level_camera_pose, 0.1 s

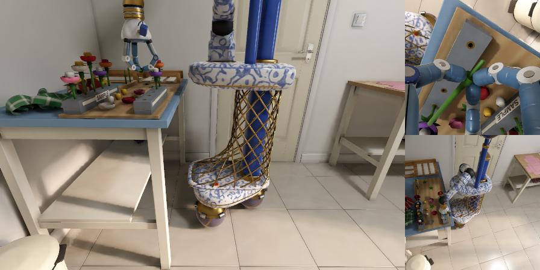R -206 64 688, 0 100 -1, -100 0 0, 11, tips 0 -17 132, 7 5 132, -12 8 133. Base. Camera 1015, 0 39 92, 100 -1 0
R448516422500600499400500500011t500500500i500500500m500500500 B500500500

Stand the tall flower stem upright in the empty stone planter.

R448513422500600500400500500000t500505497i497497497m507494494
